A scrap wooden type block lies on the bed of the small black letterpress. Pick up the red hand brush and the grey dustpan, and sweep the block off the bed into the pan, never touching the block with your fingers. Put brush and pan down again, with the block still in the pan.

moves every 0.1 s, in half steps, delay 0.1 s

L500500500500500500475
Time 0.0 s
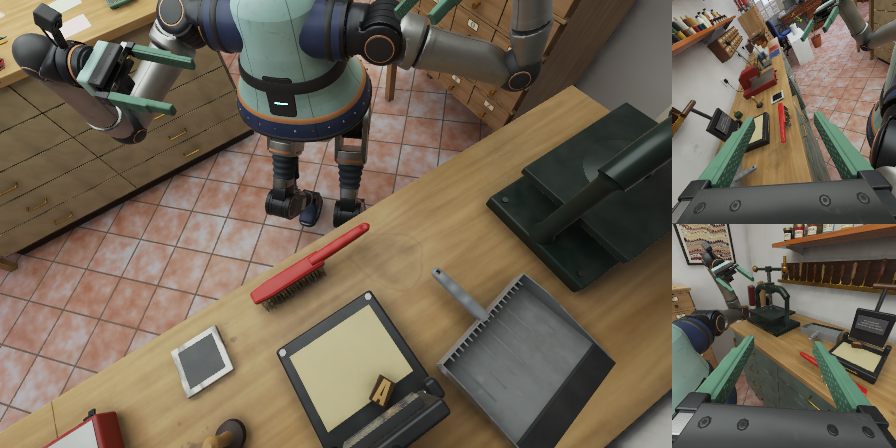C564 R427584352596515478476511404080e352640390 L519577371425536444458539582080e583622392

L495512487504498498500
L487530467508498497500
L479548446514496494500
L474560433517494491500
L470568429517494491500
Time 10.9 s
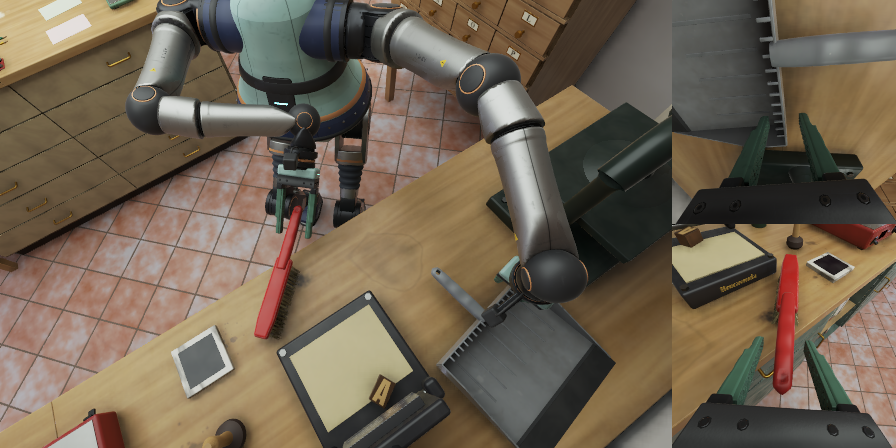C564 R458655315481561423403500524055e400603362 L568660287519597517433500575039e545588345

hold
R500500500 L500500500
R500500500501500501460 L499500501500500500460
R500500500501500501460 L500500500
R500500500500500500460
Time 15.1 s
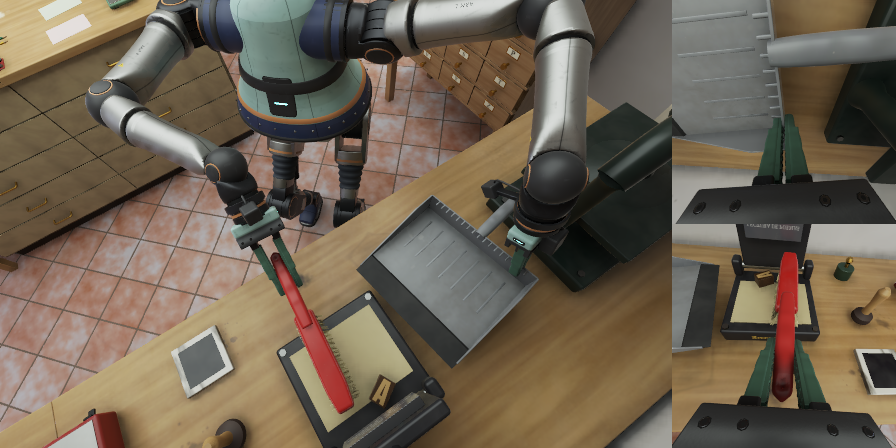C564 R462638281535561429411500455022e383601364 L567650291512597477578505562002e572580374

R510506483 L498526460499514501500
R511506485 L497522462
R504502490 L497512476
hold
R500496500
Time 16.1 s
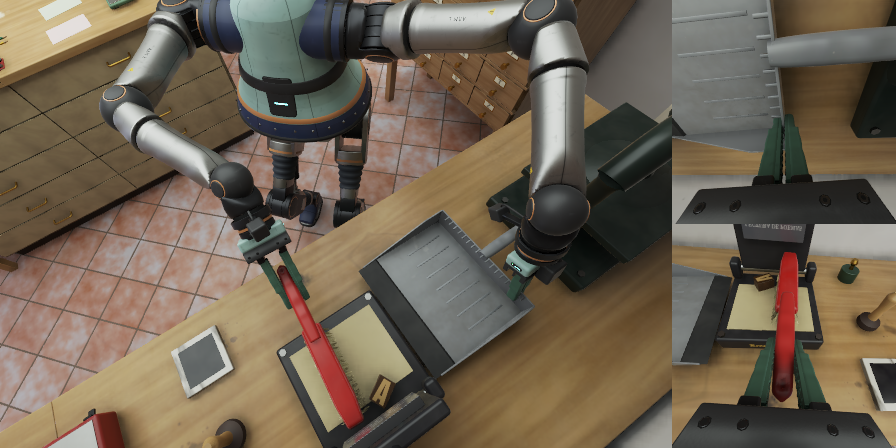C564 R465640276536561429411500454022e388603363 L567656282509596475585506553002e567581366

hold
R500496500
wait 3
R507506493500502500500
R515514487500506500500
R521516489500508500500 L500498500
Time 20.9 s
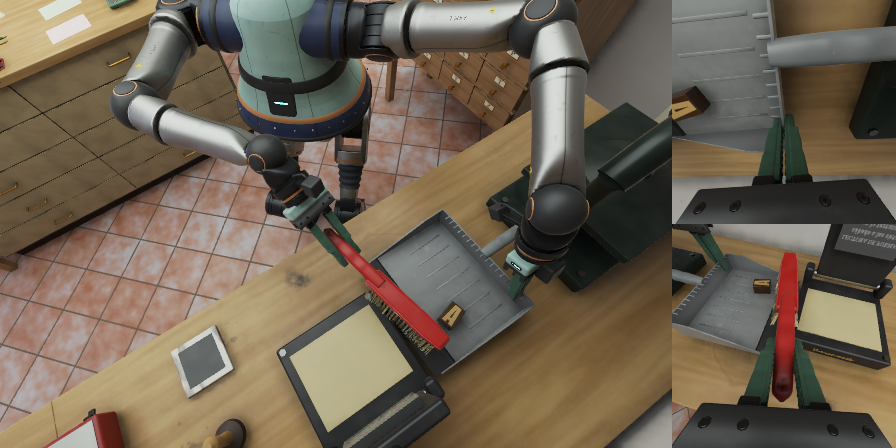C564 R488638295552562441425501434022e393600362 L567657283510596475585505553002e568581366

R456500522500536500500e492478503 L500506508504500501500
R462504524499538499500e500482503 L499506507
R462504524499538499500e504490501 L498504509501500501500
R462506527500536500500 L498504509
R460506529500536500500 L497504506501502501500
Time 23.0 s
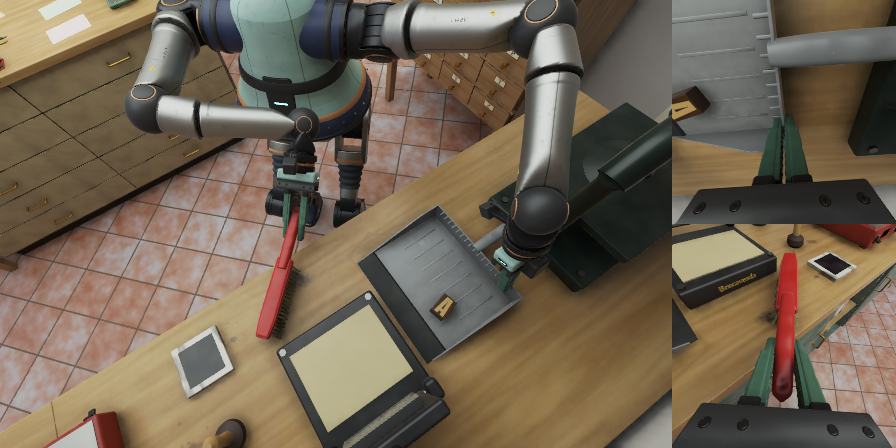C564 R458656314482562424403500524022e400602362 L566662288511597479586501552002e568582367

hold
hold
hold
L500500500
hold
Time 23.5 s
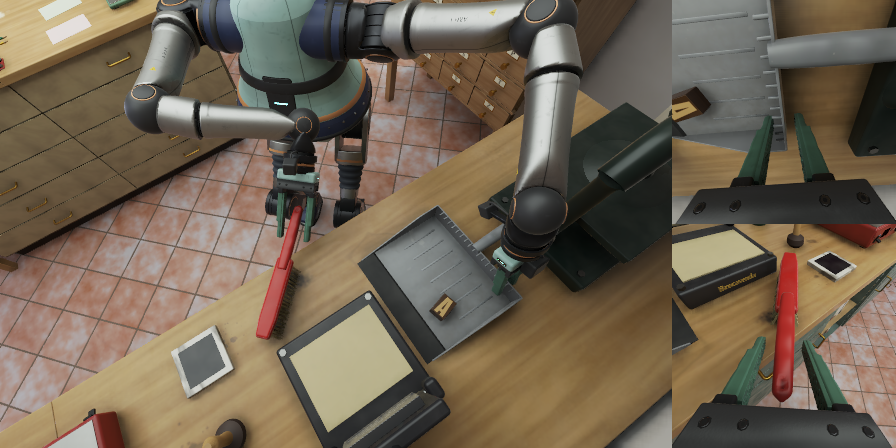C564 R458656314482562424403500524054e400603362 L566663288511597479586501552032e568582367

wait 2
R500498503 L500498500
R502484518 L499480504
R507466536e509474502 L495458509
R511454553e511472502 L494442513
R514448562e519458506 L494434516e508486521
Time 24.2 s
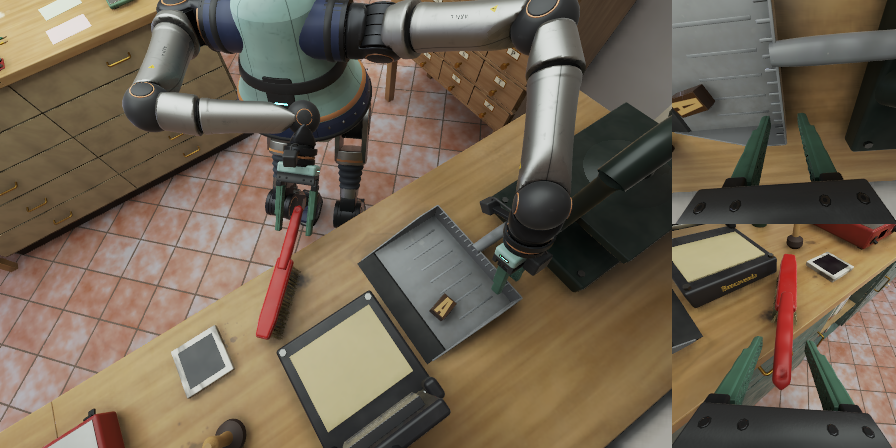C564 R459652318482562424403501523058e400600362 L565658288511597479586501552036e569581369

R514446564e528428514 L494430513e507486520
R514444564e531410523 L494430513
R511442553500500503500e528410528 L495434512
R508444542e521418533 L495444509
R507450531e514432532 L496452504
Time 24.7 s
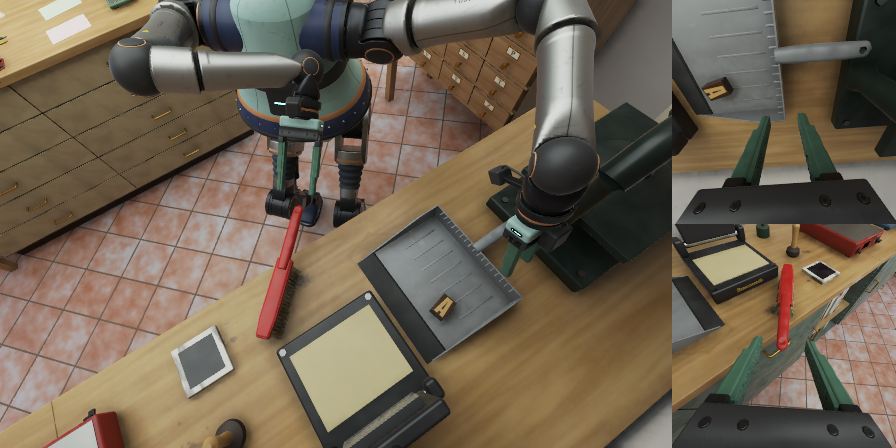C564 R463637335482561423403500523058e407581367 L563640292511597479586501551036e570576374

R505458524e510448528 L496460504
R502476513e504470517 L499478504
L500494500
hold
L500500500
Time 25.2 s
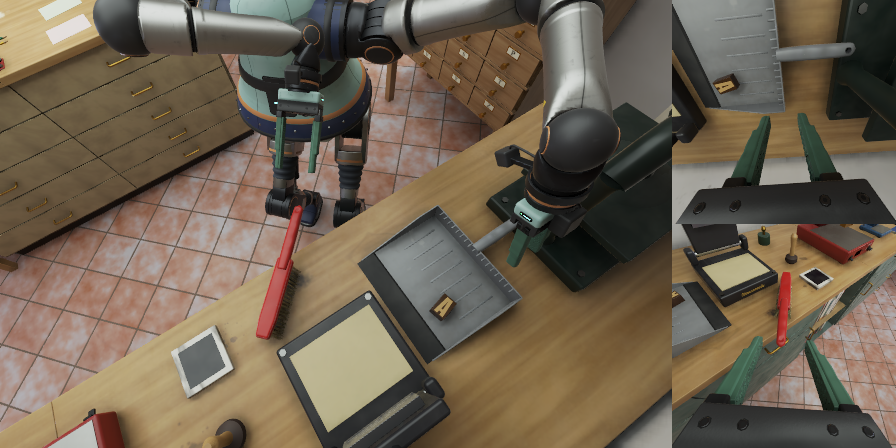C564 R464628340482562423403500523058e409570372 L563632293511597479586501551036e569573375

hold
hold
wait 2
R500502500
hold
hold
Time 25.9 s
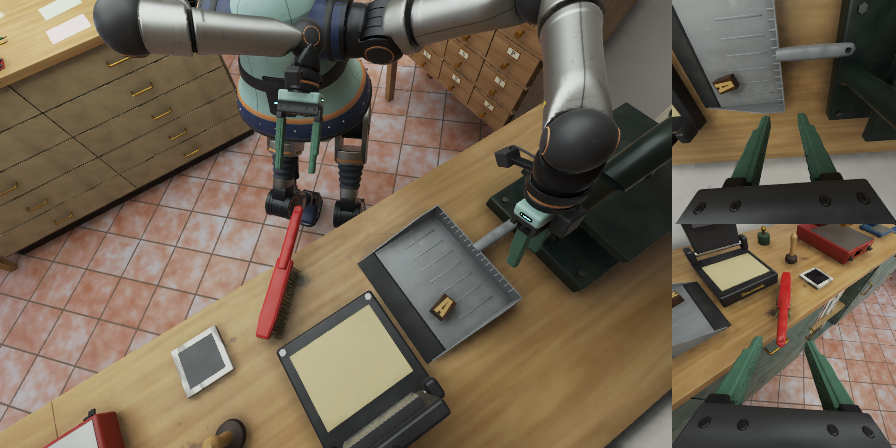C564 R464629340482562424403500523058e409570372 L563632293511597479586501551036e569573375

hold
hold
hold
hold
hold
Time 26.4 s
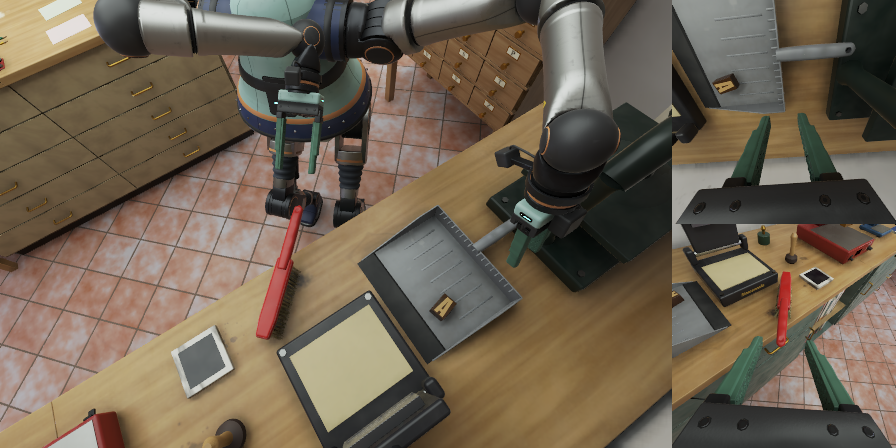C564 R464629340482562424403500523058e409570372 L563632293511597479586501551036e569573375

hold
hold
hold
hold
hold
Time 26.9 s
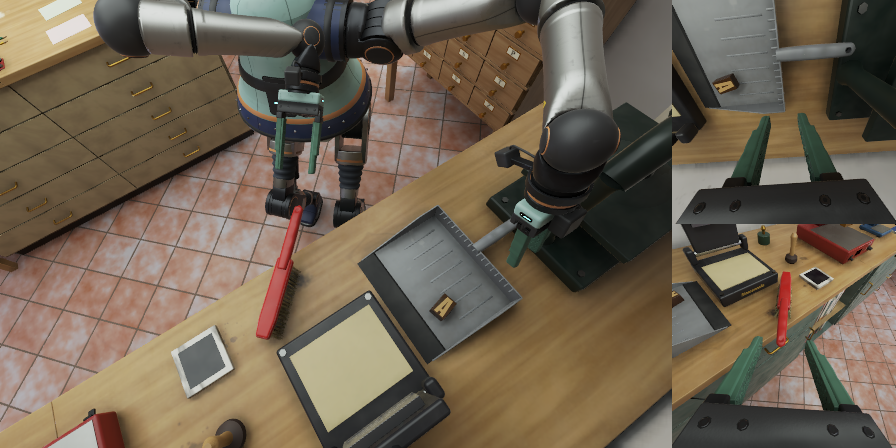C564 R464629340482562424403500523058e409570372 L563632293511597479586501551036e569573375

done
